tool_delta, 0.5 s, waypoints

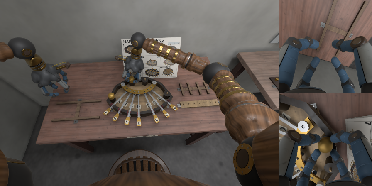R -54 710 561, -17 98 -12, 76 21 62, 44, tips 0 -32 178, 32 -1 177, 0 31 177, -32 -1 178. L -458 620 413, 0 100 0, 93 0 -36, 53, tips 0 36 179, 36 0 178, 0 -36 179, -36 0 179. Base. Head -4 58. Camera 820, 0 85 53, 100 0 0

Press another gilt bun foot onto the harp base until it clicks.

R499499499477498500506t500498501i503500502m500503501r498500501 L500500500500500500499t500499500i501500500m500500499r499500499 B500500500
